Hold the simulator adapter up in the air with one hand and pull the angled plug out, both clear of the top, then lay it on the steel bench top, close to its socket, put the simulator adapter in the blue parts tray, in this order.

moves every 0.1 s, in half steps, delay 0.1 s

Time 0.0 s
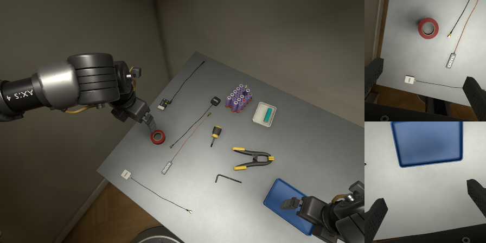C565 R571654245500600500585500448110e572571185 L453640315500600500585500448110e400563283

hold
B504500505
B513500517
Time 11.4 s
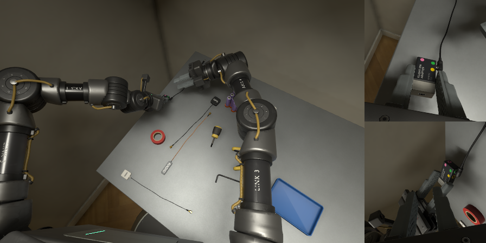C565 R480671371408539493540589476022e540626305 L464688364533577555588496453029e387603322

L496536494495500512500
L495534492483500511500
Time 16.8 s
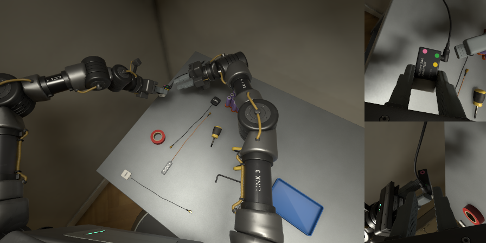C565 R480671371408539493540589476022e541626305 L466676366559577523578453458029e372606320

R486506499
R476510497502500498500
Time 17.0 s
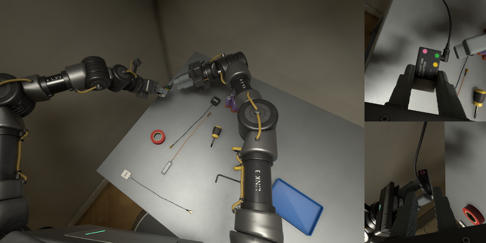C565 R479672371408539493540588476022e540626305 L466676366559577523578453458029e372606320

R472510496
R476510497
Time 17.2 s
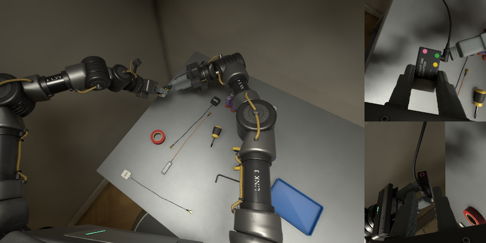C565 R476673370409540493540588477022e539627305 L466676366559577523578453458029e372606320

R482508499
R490504499
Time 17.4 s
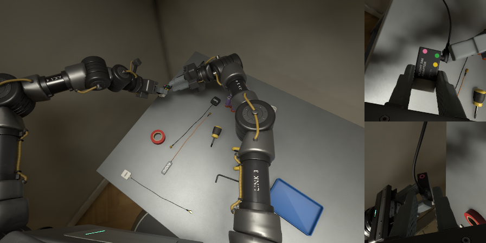C565 R474674370409540493541588477022e539627305 L466676366559577523578453458029e372606320

hold
hold
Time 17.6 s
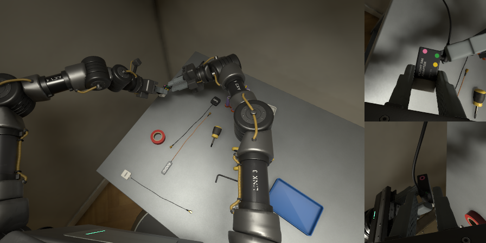C565 R473674370409540493541588477022e538628305 L466676366559577523578453458029e372606320

R500500500500500500478
hold
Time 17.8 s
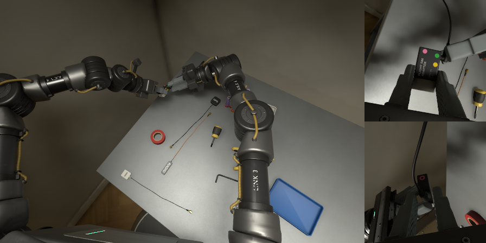C565 R473674370409540493541588477022e538628305 L466676366559577523578453458029e372606320

hold
hold
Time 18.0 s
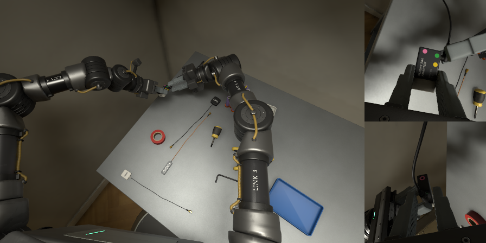C565 R473674370409540493541588477022e538628305 L466676366559577523578453458029e372606320

hold
hold
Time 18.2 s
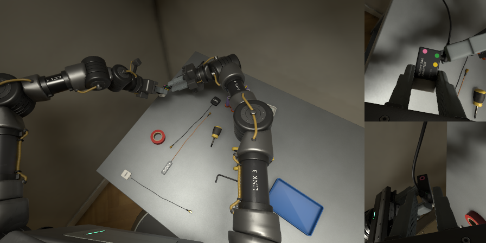C565 R473674370409540493541588477009e538628305 L466676366559577523578453458029e372606320

hold
R500500498
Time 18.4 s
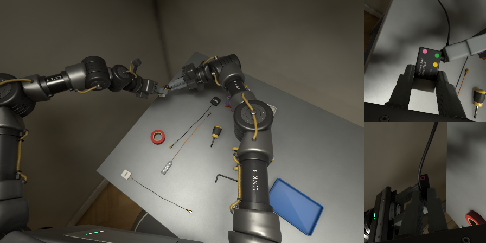C565 R473674370409540493541588477008e538628305 L466676366559577523578453458029e372606320

hold
hold
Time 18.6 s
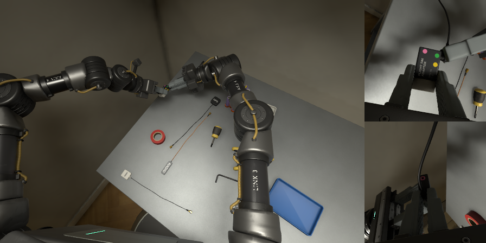C565 R473674370409540494541588477007e538628305 L466676366559577523578453458029e372606320

hold
hold
R504498496
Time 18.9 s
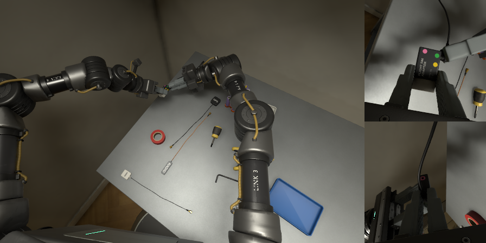C565 R473674370409540494541588477007e538628305 L466676366559577523578453458029e372606320

R508496495
R515492491
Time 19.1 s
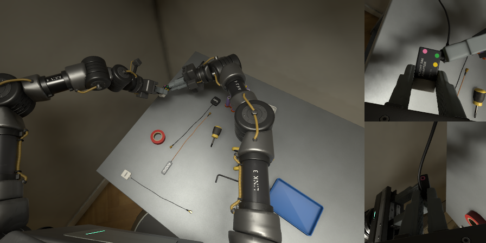C565 R474674370409540494540588477007e539628305 L466676366560577522577453457029e372606320

R519488489
R523486487
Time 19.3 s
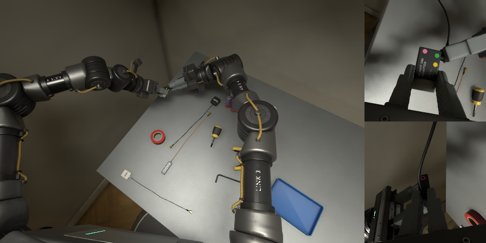C565 R475673369409540494541588477007e542627304 L467676365560577522576452456029e372606320

R525486486
R521488487
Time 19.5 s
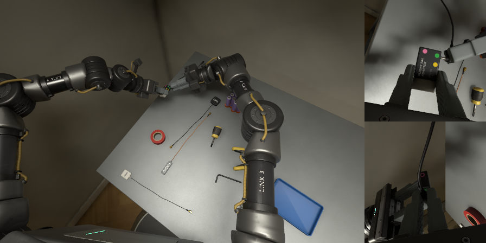C565 R477672368409540494540588477007e545626303 L466676366559577523577453457029e372606320

R512490493500500500500
R506494496 L500500498
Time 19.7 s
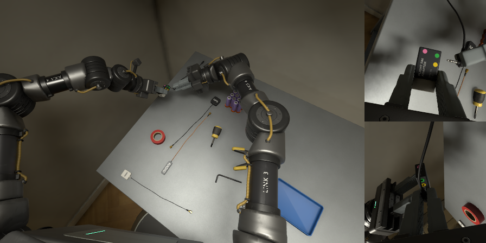C565 R478671367409540494541588476007e547626303 L466676366559577523578453458029e372606320

hold
hold
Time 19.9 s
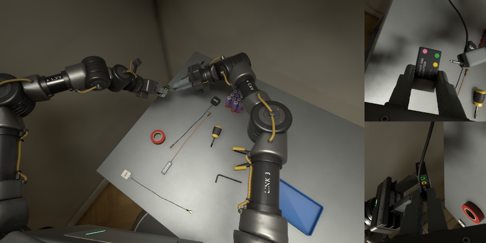C565 R479671367409540494540588477007e547626303 L466676366559577523578453458029e372606320

hold
R500508498496500496500
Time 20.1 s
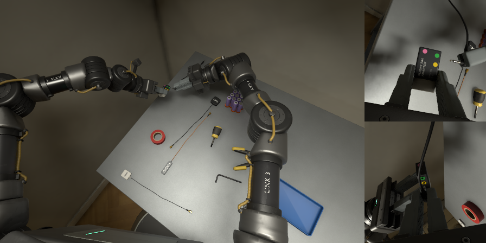C565 R479671367409540494540588477007e547626303 L466676366559577523578453458029e372606320

R502520494495502490500
R503536490489502479500
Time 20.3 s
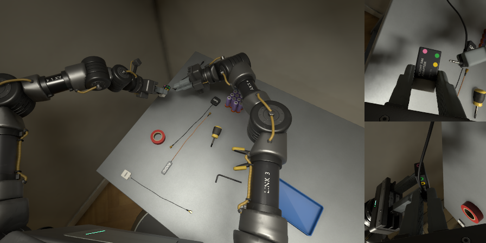C565 R479672367409541493542587475007e547626303 L466676366559577523578453458029e372606320

R503550486484502471500
R499560486482502467500
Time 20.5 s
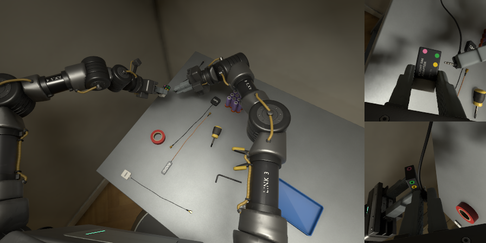C565 R479677366414550492550582470007e545625304 L466676366559577523578453458029e372606320

R495564486480502465500
R491562489482502465500
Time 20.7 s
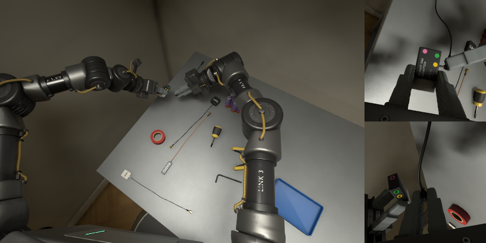C565 R479683364420559489558573465007e540624305 L466676366559577523578453458029e372606320

R490556493484502469500
R492548496487502477500e449506507
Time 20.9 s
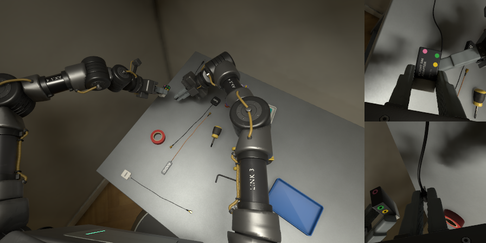C565 R478689363426566486566564461007e532624306 L466676366559577523578453458029e372606320

R496540496493502486500e468512502
R500526498e484512501
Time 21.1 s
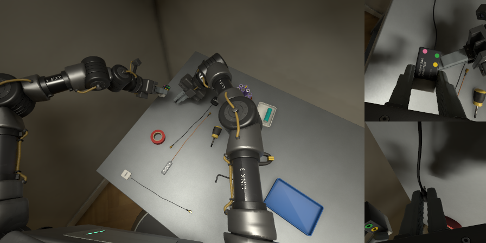C565 R478692363430569484568560459007e530624306 L466676366559577523578453458029e372606320

R500516500e492510500
R500508500e498506498
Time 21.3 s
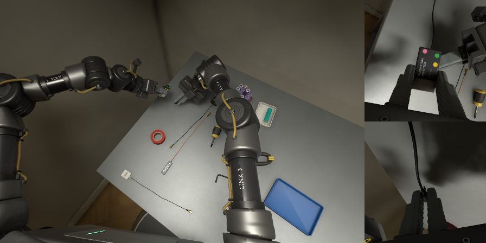C565 R478694363431570484569559458007e528626306 L466676366559577523578453458029e372606320

hold
hold
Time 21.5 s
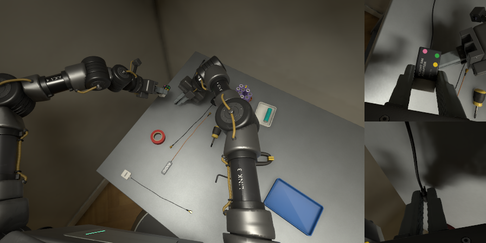C565 R478695363431570484569559458007e528626306 L466676366559577523578453458029e372606320

hold
hold
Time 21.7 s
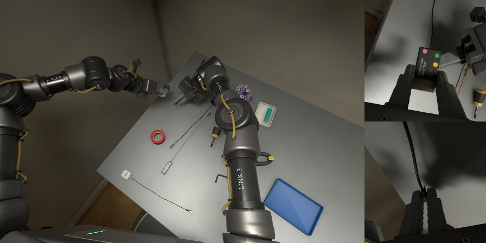C565 R478695363431570484569559458007e528626306 L466676366559577523578453458029e372606320

R500498500500500500512
hold
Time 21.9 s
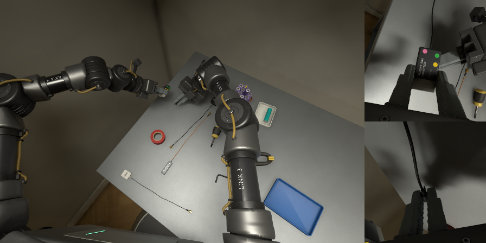C565 R478695363431570484569559458007e528626306 L466676366559577523578453458029e372606320

hold
hold
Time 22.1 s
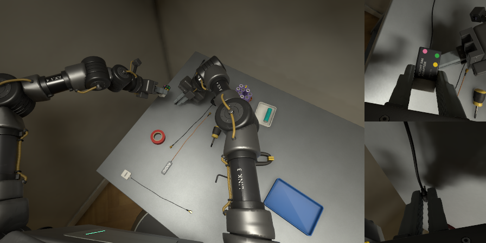C565 R478695363431570484569559458016e528626306 L466676366559577523578453458029e372606320

hold
hold
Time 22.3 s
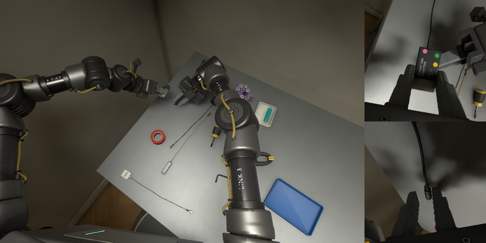C565 R478695363431570484569559458019e528626306 L466676366559577523578453458029e372606320

hold
R504496500
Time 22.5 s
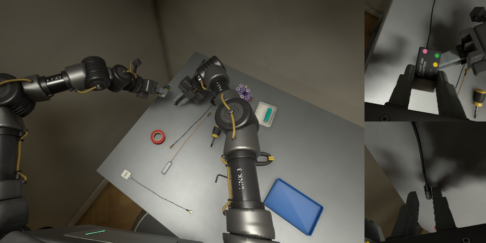C565 R478695363431570484569559458019e528626306 L466676366559577523578453458029e372606320

R510490501
R522476503
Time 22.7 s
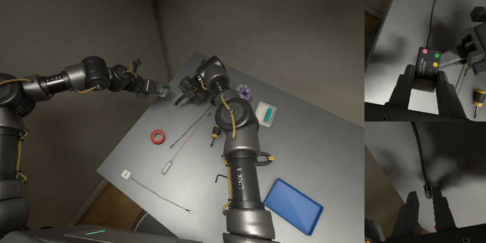C565 R478694363431570484569559458019e528626306 L466676366559577523578453458029e372606320

R532460504
R544442501500498498500e524458500 L500498500502500504500
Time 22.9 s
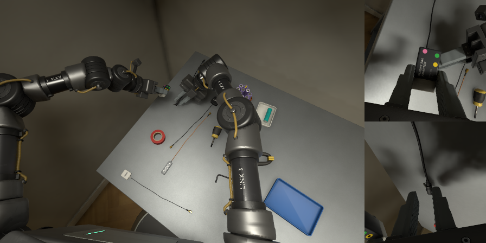C565 R480692364431570484569559458019e529625306 L466676366559577523578453458029e372606320

R555428491e528450498 L500494498505500510500
R563420484498496498500e540440495 L500490498511500519500
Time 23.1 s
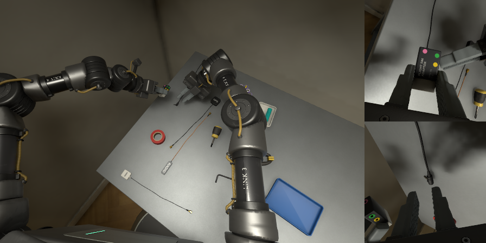C565 R486684363431571484570558459019e533619306 L466676366557579524579456457029e373605320

R566420474498494498500e551436489 L502486498516500527500
R558434474496492498500e549440487 L502484500520500533500
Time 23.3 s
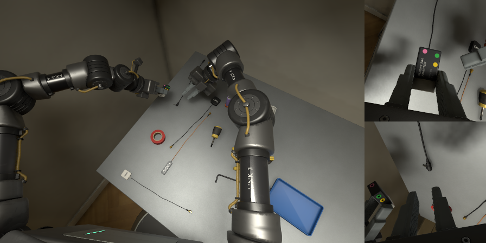C565 R492677361432571483571558459019e538613305 L466675366551582528582464455029e377601320

R543448479e535456490 L502484500522500535500e566440494
R525472486 L500484500520500533500
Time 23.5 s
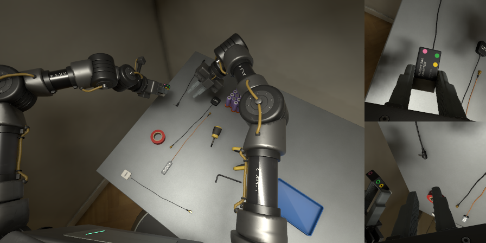C565 R497671359433571481572557460019e542608304 L466673366541585534585478453029e383595320

R508488495500498500500 L498484500518500531500
L498486500514500527500
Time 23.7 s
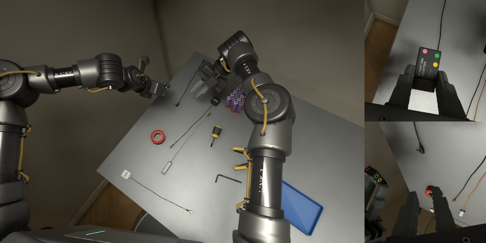C565 R498670358433571480572557460019e543607304 L466672366534586538587487452029e386593319

R498500500 L498490500511500519500
L500494500507500510500
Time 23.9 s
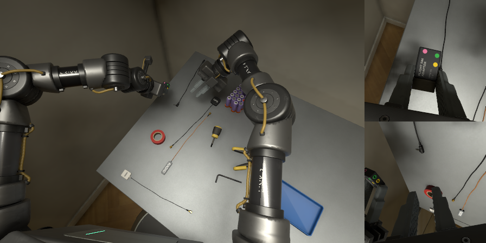C565 R498670358433571480572557461019e543607304 L466671366526587543587498451029e393588318

L500498500
hold
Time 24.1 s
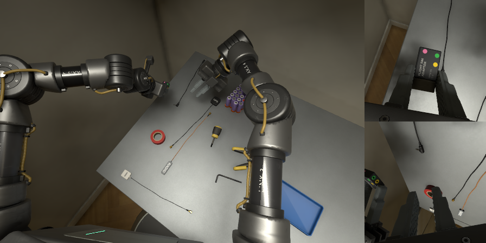C565 R498670358433571480572557461019e542606304 L466671366524587544587500451029e394588318

hold
hold
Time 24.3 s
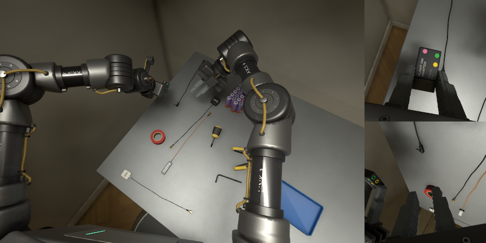C565 R498670359433571480572557461019e542606304 L466671366524587544587500451029e394588318

hold
hold
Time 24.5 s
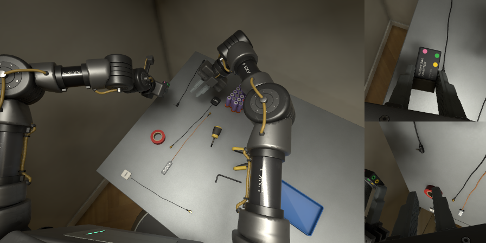C565 R498670358433571480572557461019e542606304 L466671366524587544587500451029e394588318

hold
hold
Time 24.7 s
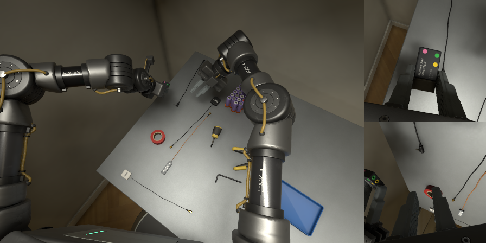C565 R498670358433571480572557461019e542607304 L466671366524587544587500451029e394588318

hold
hold
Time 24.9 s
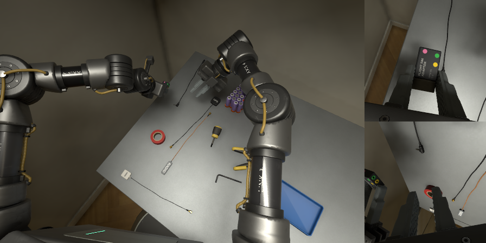C565 R498670358433571480572557461019e542607304 L466671366524587544587500451029e394588318

B500500499
B500500493
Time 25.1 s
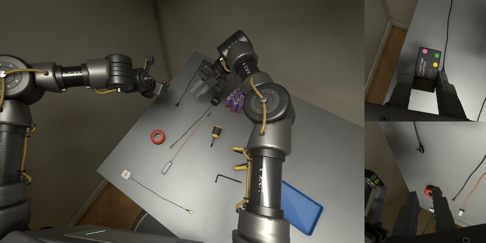C565 R498670358433571480572557461019e543607304 L466671366524587544587500451029e394588318

B500500483
B500500470
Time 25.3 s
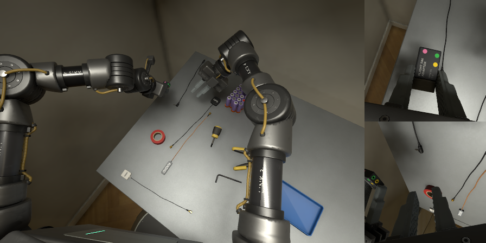C565 R500670358433571481572557460019e543607303 L467671366525586544587500450029e395588318

R506500498 L504498498 B500500458
L506498498 B500500447
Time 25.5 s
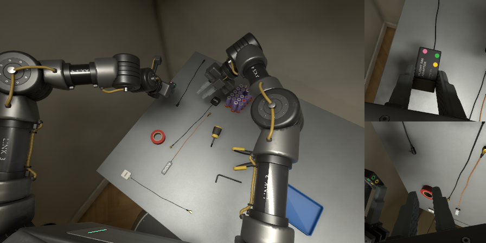C565 R510670355432571485569557456019e550607297 L478671365528587542583500445029e403588322

B500500438
R502498498 B500500431
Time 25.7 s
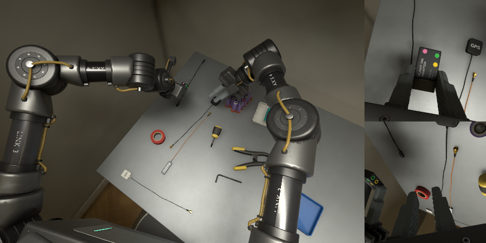C565 R523670349431571491565557450019e558606288 L492670362531587539578500438029e414588326

L500500498 B501500425
R502500498 B501500420
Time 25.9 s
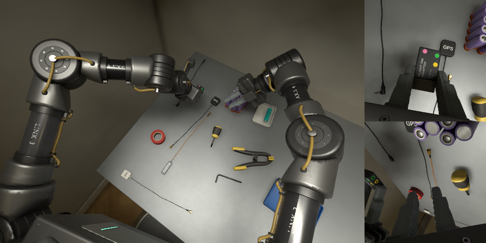C565 R538670341430571498559557443019e566606276 L509670357535587536571500430029e427588330

R502500498500502500500 L502500498 B501500418
B501500417
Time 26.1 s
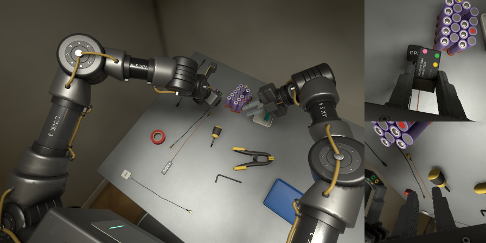C565 R550670333430571505554557438019e571606270 L522671351538587532565500424029e435588331

B501500419
B501500422
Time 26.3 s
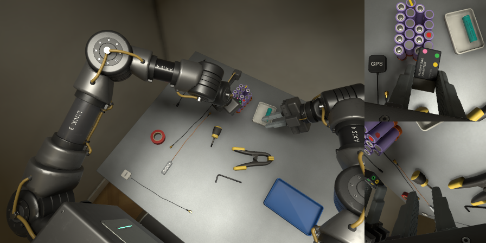C565 R566670321431571513546557432019e578606255 L540671342542587528555500417029e450588332

B501500428
B501500436
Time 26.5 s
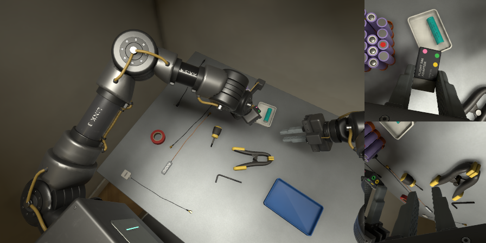C565 R578670307433571521538557427019e584606240 L555671332544587523546500411029e465588332

R498500502 B501500443
B501500453
